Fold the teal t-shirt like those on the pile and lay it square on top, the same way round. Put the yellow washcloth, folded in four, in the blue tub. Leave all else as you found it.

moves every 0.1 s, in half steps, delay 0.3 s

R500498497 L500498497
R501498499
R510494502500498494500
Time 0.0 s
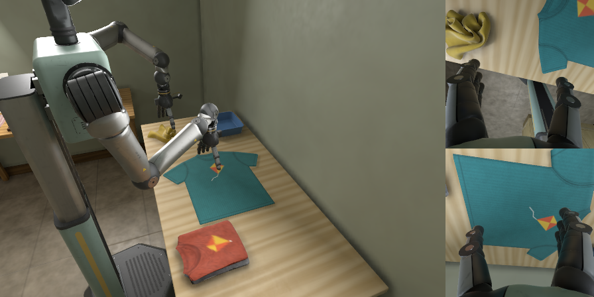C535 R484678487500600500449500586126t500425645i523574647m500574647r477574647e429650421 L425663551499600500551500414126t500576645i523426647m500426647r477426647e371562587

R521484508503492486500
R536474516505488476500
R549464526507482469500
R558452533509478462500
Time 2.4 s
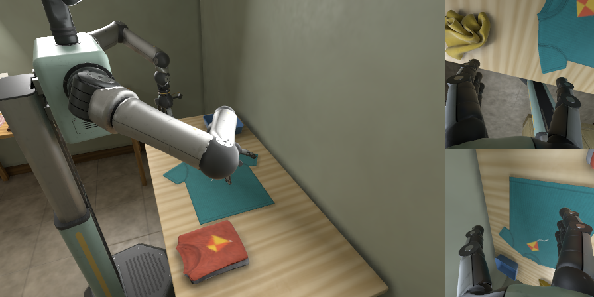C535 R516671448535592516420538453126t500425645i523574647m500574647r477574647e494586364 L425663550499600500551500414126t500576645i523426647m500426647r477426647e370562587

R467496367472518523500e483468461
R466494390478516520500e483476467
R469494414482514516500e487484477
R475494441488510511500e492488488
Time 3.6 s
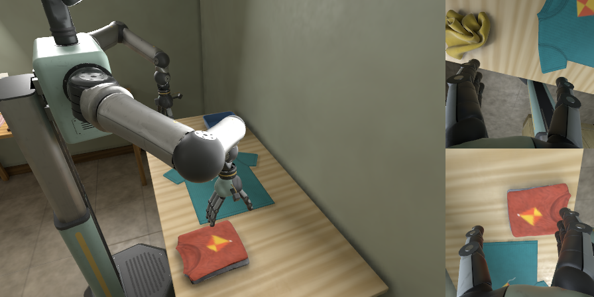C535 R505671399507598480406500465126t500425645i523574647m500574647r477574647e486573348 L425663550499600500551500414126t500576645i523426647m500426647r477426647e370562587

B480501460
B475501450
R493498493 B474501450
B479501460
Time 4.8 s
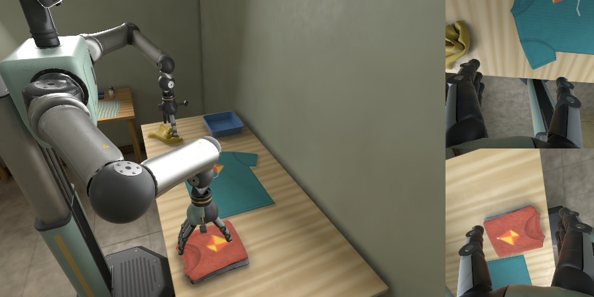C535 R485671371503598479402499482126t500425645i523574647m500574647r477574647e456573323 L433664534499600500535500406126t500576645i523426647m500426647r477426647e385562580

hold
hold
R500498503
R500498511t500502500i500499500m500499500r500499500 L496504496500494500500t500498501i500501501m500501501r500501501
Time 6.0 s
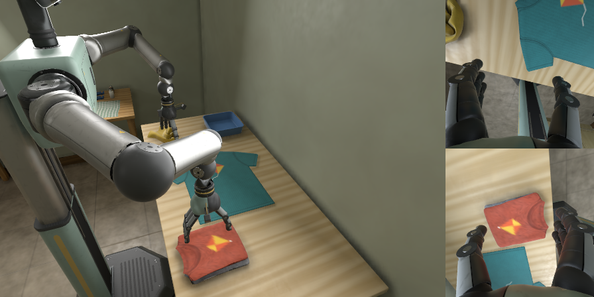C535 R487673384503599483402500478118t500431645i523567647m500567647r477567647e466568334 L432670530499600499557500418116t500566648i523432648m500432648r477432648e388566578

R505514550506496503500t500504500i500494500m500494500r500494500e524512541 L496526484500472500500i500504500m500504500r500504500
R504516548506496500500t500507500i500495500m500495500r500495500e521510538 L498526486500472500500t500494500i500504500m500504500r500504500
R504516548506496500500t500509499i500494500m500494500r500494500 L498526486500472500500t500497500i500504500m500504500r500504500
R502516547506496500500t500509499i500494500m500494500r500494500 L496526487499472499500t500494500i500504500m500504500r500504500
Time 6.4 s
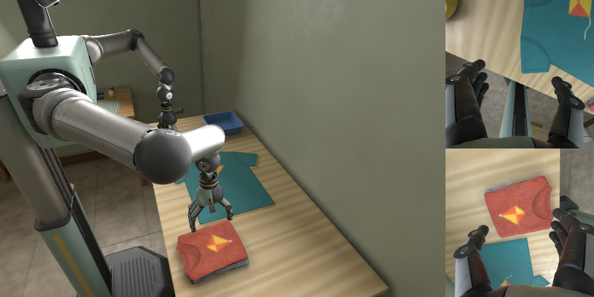C535 R489675396502599487403499476108t500435645i523561646m500561646r477560646e472569343 L432676527499600500573501431111t500566645i523437647m500437647r477437647e391570577

R500516547506496500500t500508499i500494500m500494500r500494500 L496526487499472499500t500492500i500505500m500505500r500505500
R498518542506496500500t500507500i500494500m500494500r500494500 L496526487501472499500t500491500i500504500m500504500r500504500
R498520542506496500500t500499501i500497501m500497501r500497501 L496526484501472499500t500492500i500506500m500506500r500506500
R497522541504496502500t500510501i500492500m500492500r500492500 L498526483500472500500t500494500
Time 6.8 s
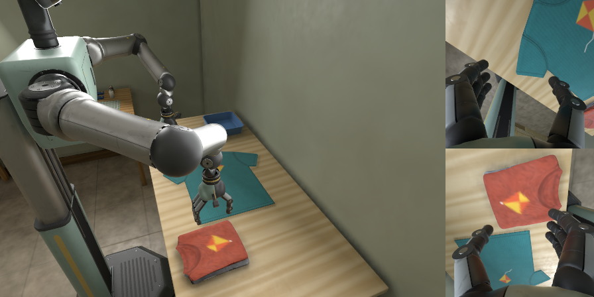C535 R490679406502600491404499473091t500445645i523554646m500554646r477554646e476571350 L432682524499600499586500449101t500559645i523441647m500441647r477441647e393574576

R496520539507496502500t500498500i500497500m500497500r500497500 L498526486500472500500t500494500i500505500m500505500r500505500
R494522538507496502500t500502500i500495500m500495500r500495500 L498526486500472500500t500494500i500505500m500505500r500505500
R493522537506496500500t500502499i500495500m500495500r500495500 L496526487499472499500t500494499i500506500m500506500r500506500
R490522536506494500500t500508499 L495526486499472499500t500494499
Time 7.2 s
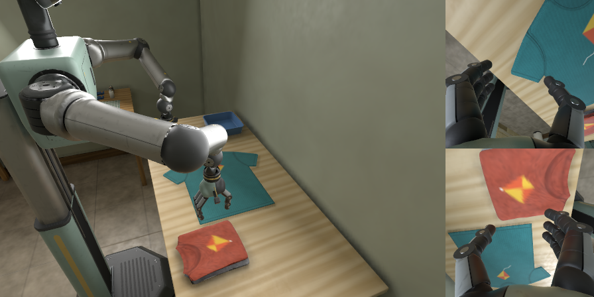C535 R490684416501600495405499470080t500450646i523547647m500547647r477547647e478575357 L431688521499600500595501468087t500552646i523447647m500447647r477447647e396579574

R487522533t500510500i500495500m500495500r500495500 L498526486500472500500t500494500i500506500m500506500r500506500e516514488
R486524532504498502500t500511500i500495500m500495500r500495500 L498526486500472500500t500495500i500505500m500505500r500505500e516518485
R486526529t500509500i500495500m500495500r500495500 L498526486501472499500t500494500i500506500m500506500r500506500
R486530529503498500500t500504500i500495500m500495500r500495500 L498526486501472499500t500494500i500505500m500505500r500505500
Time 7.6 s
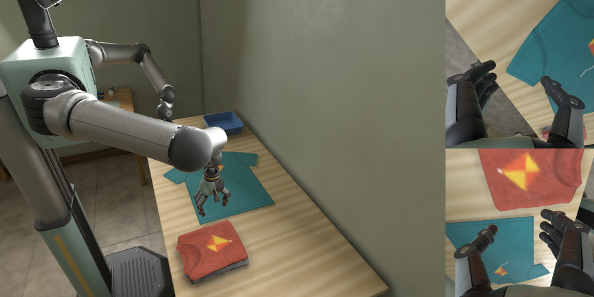C535 R488689424501600498406500467071t500454645i523543647m500543647r477542647e480579362 L431694518500600499599500489075t500546645i523453647m500453647r477453647e398584572

R485532531t500505500i500495500m500495500r500495500 L498524486500472500500t500496500i500506500m500506500r500506500
R485536528t500505500i500495500m500495500r500495500 L496526487500472500500t500496500i500505500m500505500r500505500
R485538528i500498500m500498500r500498500 L495526486500474500500t500495500i500505500m500505500r500505500
R486538524t500515497i500492499m500492499r500492499 L498524486499476499500t500495500i500505500m500505500r500505500
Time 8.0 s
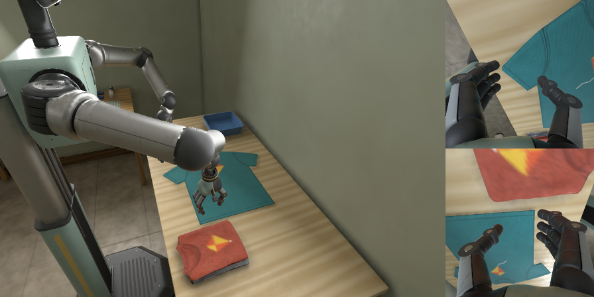C535 R485696430500600500406500465058t500461645i523537647m500537647r477537647e480583368 L431700515500600500599500510063t500540645i523459647m500459647r477459647e400589569

R486536521t500502500i500497500m500497500r500497500 L498520489499476499500t500495500i500505500m500505500r500505500
R490528515t500502500i500499500m500499500r500499500 L499516490500482500500t500496500i500505500m500505500r500505500
R491518511t500497501i500499500m500499500r500500501 L498510491500488500500i500501500m500501500r500501500
R496508504i500499500m500499500 L499504496t500489498i500505499m500505499r500505499
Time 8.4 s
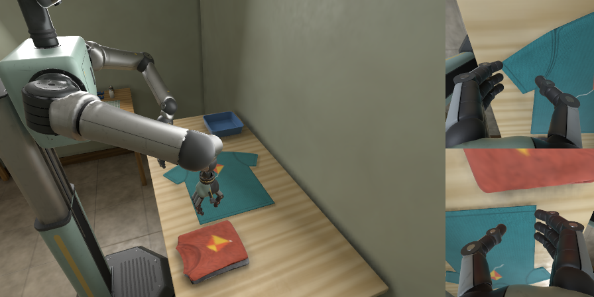C535 R483704436500600500406500466042t500471644i523531646m500531646r477531646e480589375 L431706513500600500596500529053t500535645i523465647m500465647r477465647e400594567

Rr500499500 Lt500499500i500502500m500502500r500502500
Lt500496499i500503500m500503500r500503500
Lt500503500i500501500m500501500r500501500
hold
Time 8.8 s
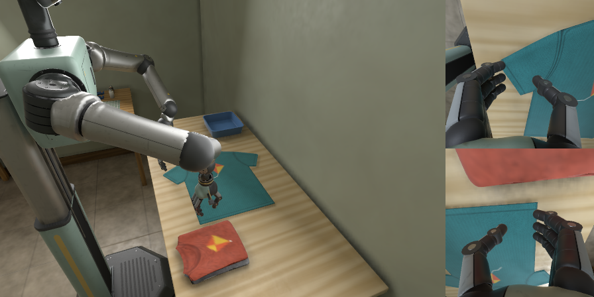C535 R482707438500600500406500465045t500468645i523531646m500531646r477531647e480591377 L431707512500600500594500534042t500529644i523469646m500469646r477469646e401595567

hold
R497498500 L496498498
R496496498
L496498498
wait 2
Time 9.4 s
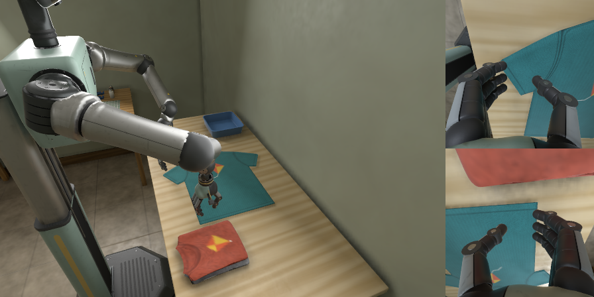C535 R482707438500600500406500465044t500468645i523530646m500530646r477530647e480591377 L431707511500600500594500534044t500531644i523470646m500470646r477470646e400595567

hold
R499510499 L500508500501498499500
R497520497 L500518503
R497524497 L500524503
R497522497499500499500 L503522503
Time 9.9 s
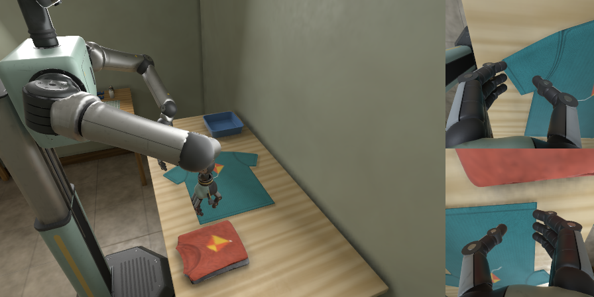C535 R482707437500600500406500465044t500468645i523530646m500530646r477530647e480592377 L431707512500600500594500534044t500531644i523470646m500470646r477470646e401596567

R497522497e498510515 L500522503
R497522497e498508513 L500520503
R499512499 L500512503
hold
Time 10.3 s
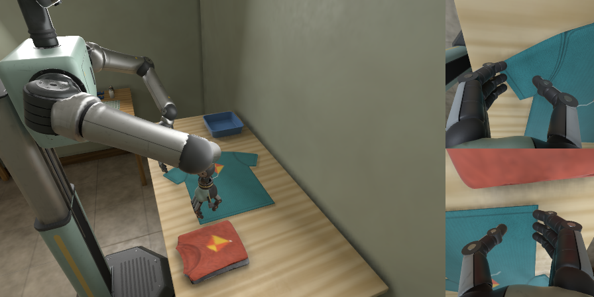C535 R481712437500600500406500465044t500468645i523530646m500530646r477530647e479595379 L431712512500600500594500535044t500531644i523470646m500470646r477470646e400598565

hold
hold
R499500499 L499500499
R499502499 L499502499
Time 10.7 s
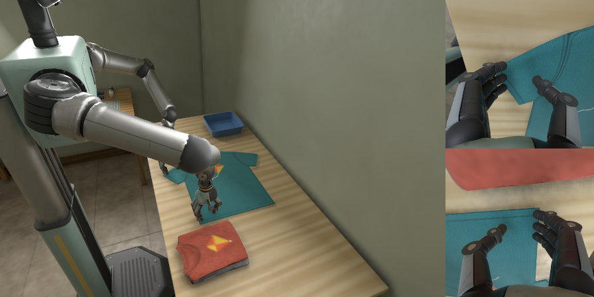C535 R481715437500600500406500465044t500468645i523530646m500530646r477530647e479595379 L431715513500600500594500535044t500531644i523470646m500470646r477470646e400599565

R499504499 L499504499
R499504499 L499504499
R499504499
R497504500 L497502500
R496504498 L497504500
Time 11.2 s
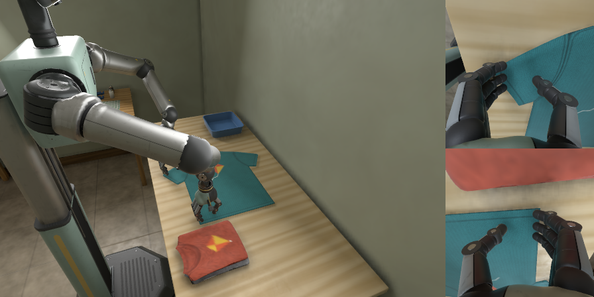C535 R482716437500600500406500465044t500468645i523530646m500530646r477530647e479596380 L431716513500600500594500535044t500531644i523470646m500470646r477470646e400600565

R497504497 L497504500
R500506497 L499504499
R499506499 L499504499
R497504500 L499504499
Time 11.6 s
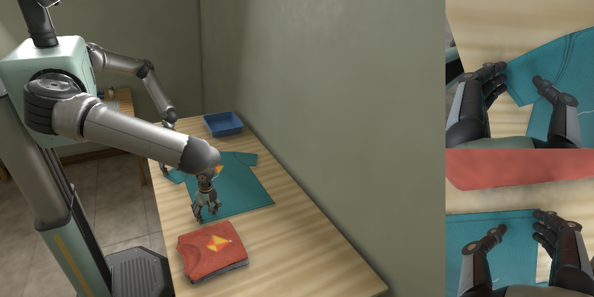C535 R481717437500600500406500465044t500468645i523530646m500530646r477530647e478596380 L431717513500600500594500535044t500531644i523470646m500470646r477470646e400600565

R499502499 L499504499
R499502499
L499500499
hold
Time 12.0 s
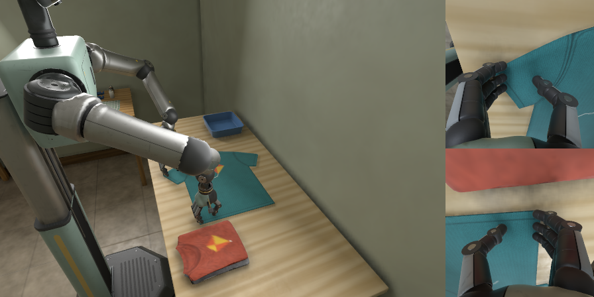C535 R481718437500600500406500465044t500468645i523530646m500530646r477530647e478597380 L431718513500600500594500535044t500531644i523470646m500470646r477470646e400601564

hold
R500500500 L497500500
R499502499 L497502500
R499504499 L500504500
R499504499 L499504499
R499504499 L499504499
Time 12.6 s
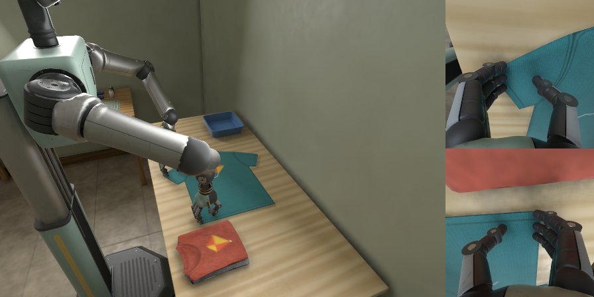C535 R482719437500600500406500465044t500468645i523530646m500530646r477530647e478598380 L431718513500600500594500535044t500531644i523470646m500470646r477470646e400601564

R499506499 L497504500
L499504499
R499504499 Lm500499501r500499501
Ri500500501 L500504500
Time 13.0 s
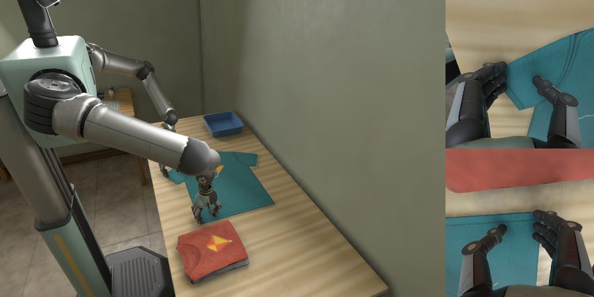C535 R482719437500600500406500465044t500468645i523530646m500530646r477530647e478598381 L431719513500600500594500535043t500532644i523470646m500470646r477470646e400601564

hold
Lt500501501r500498501
Lm500498501
Rm500500501
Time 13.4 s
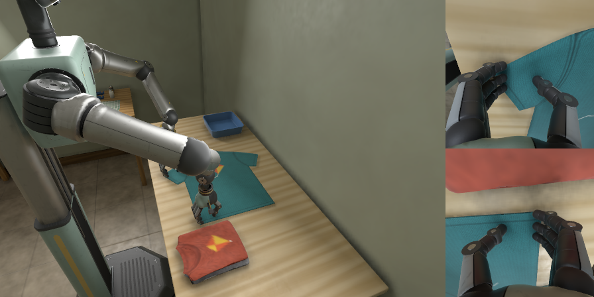C535 R482719437500600500406500465044t500468645i523531646m500530646r477530646e478598381 L431719513500600500594500534044t500532644i523470646m500470646r477470646e400601564

Rt500499500
L497504500
hold
Lr500498501
Rt500501500m500499500 Lt500499499m500500501r500500501
R499504499t500508498i500496499m500495499r500496499 Lt500492499i500503500m500503500r500503500
Rt500515496i500492498m500492498r500493498 Lt500486497i500507499m500507499r500507499
Rt500519495i500490498m500489498r500490498 Lt500482495i500509498m500509498r500509498
Rt500522493i500487498m500487497r500488498 L500502500t500479492i500512497m500513497r500512497
Rt500514496m500490498 Lt500487496i500508499m500509499r500509499
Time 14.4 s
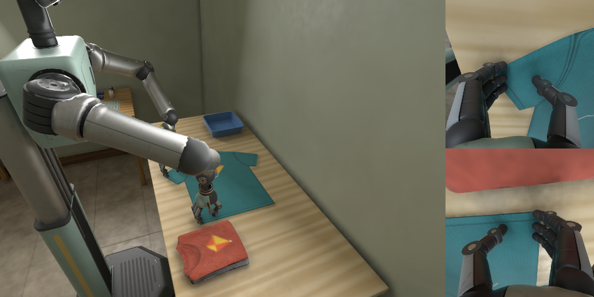C535 R482720437500600499406500466035t500473644i523527646m500527646r477527646e478598381 L431719513500600500594500535037t500527644i523472646m500472646r477472646e400601564

R497502500t500505500i500494500m500494500r500494500 L497502500t500497500i500504500m500504500r500504500
Rt500497503i500498501m500498501 L497502500t500503503i500501501m500501501r500501501
R497502500t500495504m500500502r500499502 L497502500t500505503i500500501
R499504499t500495503 L497504500t500505503i500499501m500499501r500499501
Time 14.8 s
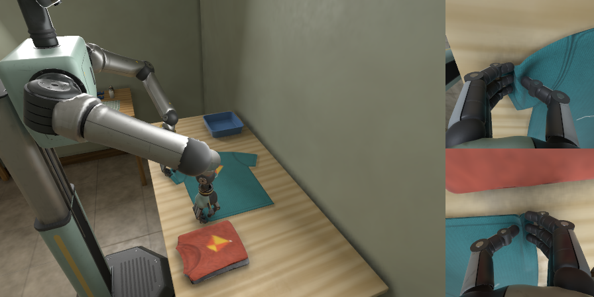C535 R482720437500600500406500466006t500491639i523516644m500515644r477516644e478598381 L431720513500600500594500535009t500510639i523483644m500483644r477483644e400602564

Rt500495502i500501501r500501501 Lt500505503i500499501r500499502
Rt500496502i500501502r500501501 L500504500t500504502m500498502r500498502
Rt500496502i500502502m500502501r500502501 Lt500504502i500499501m500497502
Rt500494502i500505502m500505501r500504501 Lt500506502i500498501m500495502r500495502
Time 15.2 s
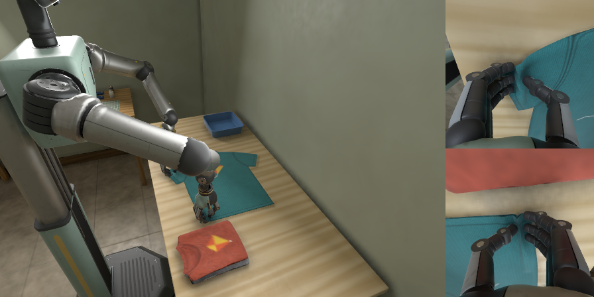C535 R481720437500600500406500465010t500486642i523515645m500514645r477515645e478598381 L431720513501600500594500535014t500515643i523482646m500484645r477484645e400602564

Rt500491502i500508501m500508501r500507501 Lt500508501i500496500m500493501r500494501
R499504499t500490501i500509501m500509501r500508501 Lt500508501i500495500r500493501
Rt500490501i500509501m500508501r500508501 L497504500t500508501m500493501r500493501
Rt500491501i500508501m500507501r500507501 L496502498501500501500t500507502m500493502r500493502
Rt500492502i500507502m500506502 Lt500507501m500493502r500493502
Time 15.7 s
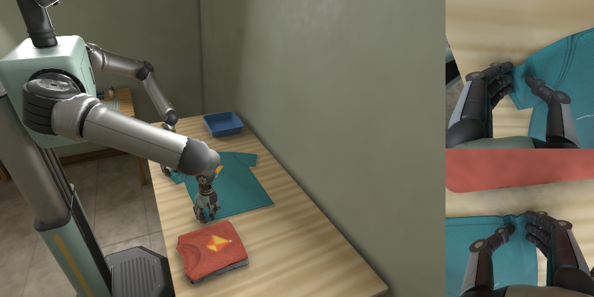C535 R482720437500600500406500465021t500481644i523519645m500519646r477519646e478598381 L431720513501600500594499535022t500521644i523479646m500481645r477481645e400602564

R494504497i500506502r500505501 L497504500r500494502
Rt500500501i500500501m500500501r500499501 Lt500501500m500498501r500497501
R497504497t500508498i500497500m500497500r500496500 Lt500492498i500503499m500503500r500502500
Rt500519494i500492498m500491498r500490498 Lt500482494i500508498m500508498r500507498
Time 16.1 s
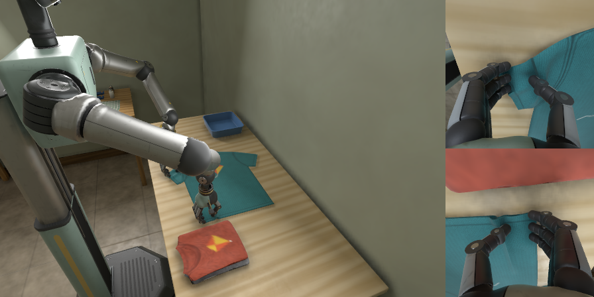C535 R482720437500600500406500465031t500475645i523523646m500523646r477524646e478598381 L431719513500600500594500535031t500526645i523476646m500477646r477478646e401602563

Rt500524490i500488497m500487496r500487496 Lt500474490i500513497m500512497r500512497
Rt500522490i500487496m500487496r500487496 L499502501t500475489i500514496m500513496r500513496
Rt500512495i500491498m500491498r500491498 Lt500484493m500510497r500510497
R497502500t500502501i500497500m500496500r500497500 L499502499t500495500i500505500m500506500r500505500
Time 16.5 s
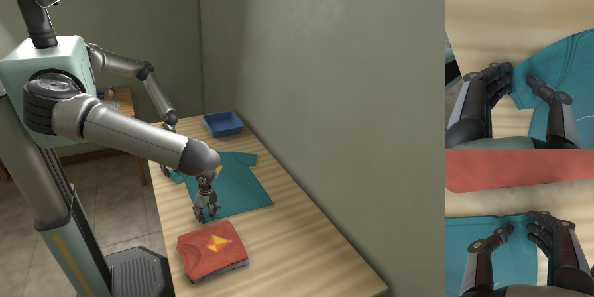C535 R482720437500600500406500465009t500489640i523516644m500515645r477516645e478598381 L431720513500600500594500535010t500512640i523483645m500484644r477484644e401602563

Rt500497503i500502502m500497500r500501502 Lt500502503i500499502m500504500r500500502
R496504498t500495504i500503503m500498501r500503502 Lt500505504i500497503m500503501r500497503
Rt500494504i500503502m500499501r500503502 L497504500t500506504i500497502
Rt500495503i500503502m500500501 Lt500506504i500497502m500501501
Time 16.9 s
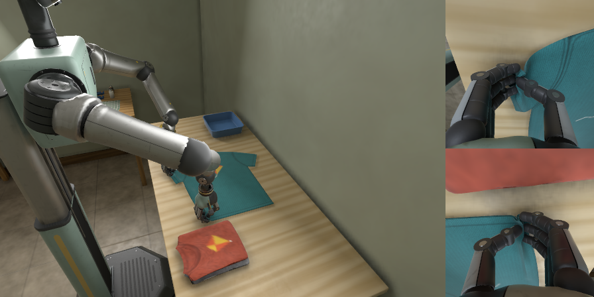C535 R482720437500600500406500466000t500495639i523509643m500513645r477509644e478598381 L431720513500600500594500535000t500503638i523491643m500486645r477492643e401602563

Rt500496503 Lt500505503r500498502
Rt500496502i500504502m500501501 L500506500t500504502m500499501r500497502
R499504499t500494502i500505502m500503502r500504502 Lt500506502i500497501m500497502r500495502
Rt500492502i500506502m500505502r500506502 L500504500t500508502i500496501m500495502r500493502
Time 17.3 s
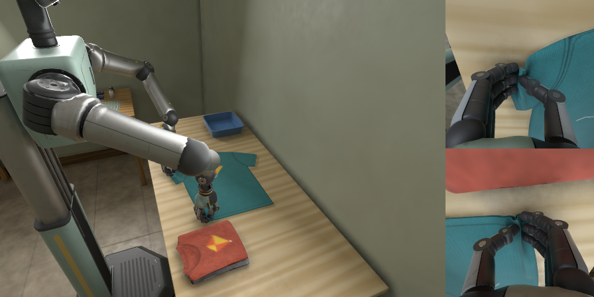C535 R481720437500600500406500465004t500490642i523510644m500512645r477511645e478598381 L431720513500600500594500535003t500509643i523488646m500489645r477491645e401602563

Rt500492502i500506502 Lt500508502i500495501m500494502r500493502
Rt500493502i500506502m500505501r500506501 L497504500t500508502m500494502r500493502
Rt500493502i500506502m500506501r500506501 Lt500507502i500497500m500494502r500493502
R496504498t500499501i500502501m500501501r500501501 L496504498t500500501i500501500m500498501r500498501
Rt500505499i500499500m500497500r500497500 Lt500495499i500504499m500501500r500501500
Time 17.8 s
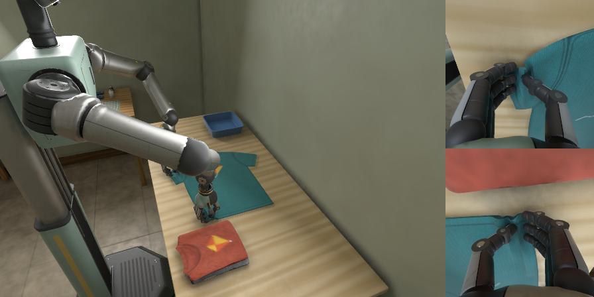C535 R482720437501600500406500465011t500485644i523513645m500513646r477514646e478598381 L431719513500600500594500535010t500515644i523485646m500487645r477488645e401602563

Rt500512495i500495498m500493498r500493498 Lt500489496i500507498m500504499r500505499
R497504497t500517493i500492498m500491497r500491497 L497504500t500486494i500508497m500506498r500506498
Rt500520490i500489497m500489496r500489496 Lt500482491i500510496m500509497r500509497
R499502499m500491497r500491497 Lm500508498r500508498
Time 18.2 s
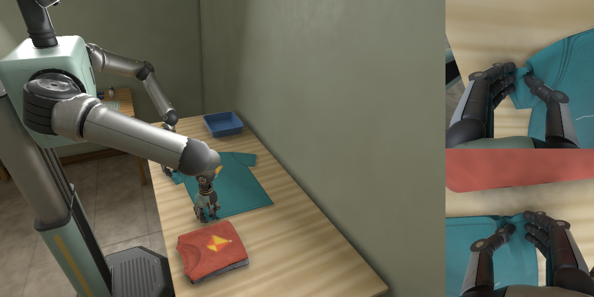C535 R482720437500600500406500465011t500485644i523513645m500514646r477514646e478598381 L431719513500600500594500535010t500515644i523486646m500486646r477487645e401602563

Rt500512494r500495498 Lt500491496i500505499m500507498r500505499
R497504497t500509496i500499500m500491498r500498500 L497504500t500494498i500501500m500507498r500501500
Rt500506498i500502501m500493499r500501501 Lt500499501i500499502m500505499r500499501
Rt500503499i500504502m500494499r500502502 Lt500503503i500497502m500503500r500497502
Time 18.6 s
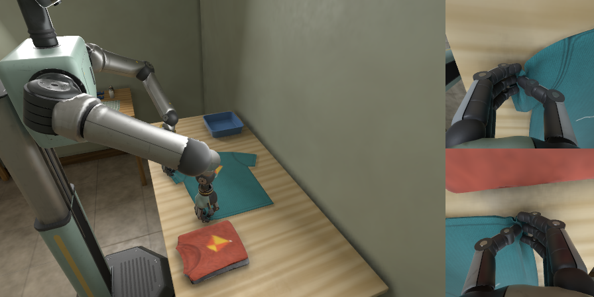C535 R482720437500600500406500465000t500494641i523503643m500512645r477504643e478598381 L431720513500600500594500535000t500503639i523495642m500489645r477495643e401602563

Rt500509496i500500501m500491498r500499500 Lt500499501i500500501m500505499r500500501
Ri500499500r500498500
Rt500517490i500494497m500486495r500493497 Lt500491495i500506498m500510497r500505498
Rt500520488i500493496m500485494r500492496 Lt500484490i500510496m500515495r500509496
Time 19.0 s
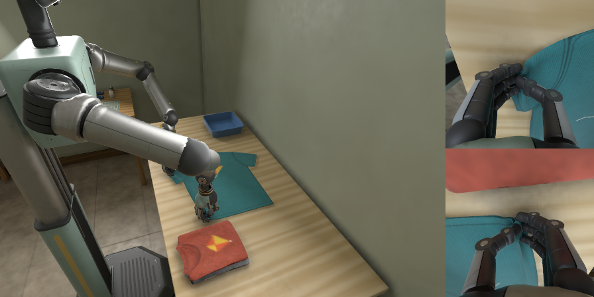C535 R482720437500600500406500465000t500493641i523505644m500511645r477505644e478598381 L431720513500600500594500535000t500502640i523494644m500490645r477495644e401602563

Ri500493497m500484494r500492496 Lt500484490m500515494r500509496
Rt500520488i500496499 L497504500m500516494
Rr500495498 Li500503499m500517494
R496504498t500520488m500483494 Lt500486491
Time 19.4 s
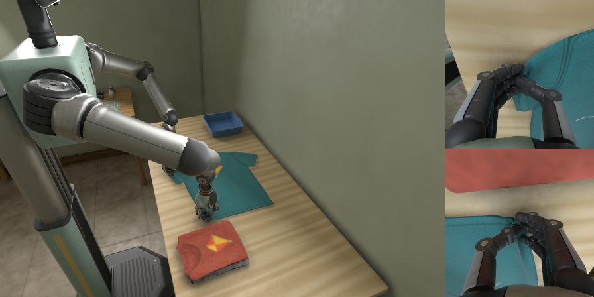C535 R482720437500600500406500466000t500495641i523499641m500512645r477501642e478598381 L431720513500600500594500535000t500499639i523501642m500489646r477500642e401602563

L497504500r500502500
Ri500499500m500482494
Lt500486491m500518493
L496504498i500501500r500502499
Rt500520487r500496498
R494500497 L497496500t500485491
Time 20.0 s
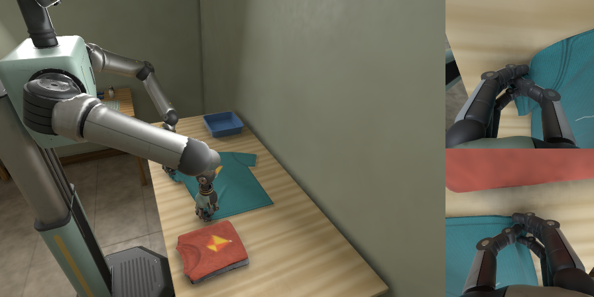C535 R482720437500600500406500465000t500495641i523496641m500512646r477499642e478598381 L431719513500600500594500535000t500498639i523505640m500489646r477505641e401602563

R494494497 L497484500
R497484497m500481493 L500466500m500520492r500502499
R497472497t500517490i500499500m500480492r500496499 L501448499i500501500
R494464497m500480491 L504438499i500502500m500522492
R492464497i500498499m500479491 L506438500t500487491m500522491r500501500
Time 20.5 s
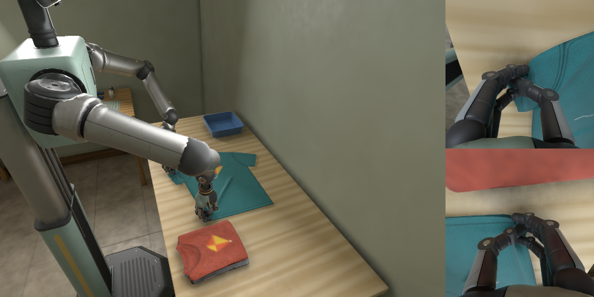C535 R481718437500600500406500465000t500503638i523496641m500513647r477497641e478598380 L431716513500600500594500535000t500496638i523506640m500487647r477506640e400600565

R493478498t500513492m500478491r500497499 L504462502i500502499r500501500
Lt500486491r500501500
Rt500513491i500499500 L499500499m500522491r500501500
Rt500514491i500498500m500477490r500498499 Lt500487491
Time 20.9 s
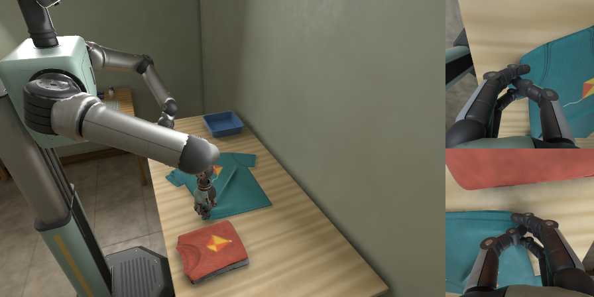C535 R480712437500600500406500465000t500504638i523494640m500513648r477495641e479594378 L433704513500600500594500535000t500495638i523508640m500487648r477507640e400594567

R499498499 L499498499t500492495i500498502m500519493r500498502
Lt500498498i500495503m500516494r500495503
Ri500499500m500476490r500498500 Lt500503501i500492504m500512496r500493504
Rt500514490 Lt500509503i500491504m500508498r500491504
Ri500499500 Lt500508503i500493504m500507499
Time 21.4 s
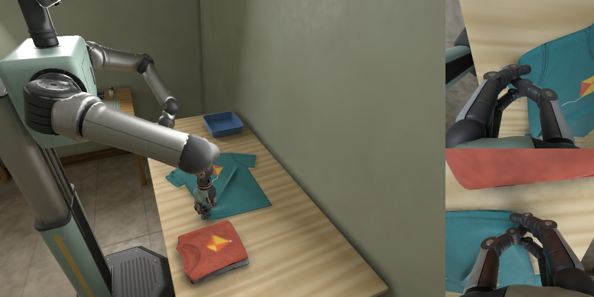C535 R481712437500600500406500465000t500504639i523493640m500513648r477494640e479594378 L433704513500600500594500535000t500495639i523507641m500487648r477507641e400594567

Rt500515490m500475490r500498499 Lr500496502
Lm500504498
Rm500475489r500498499 Lr500499501
Rt500516489i500499500r500498499
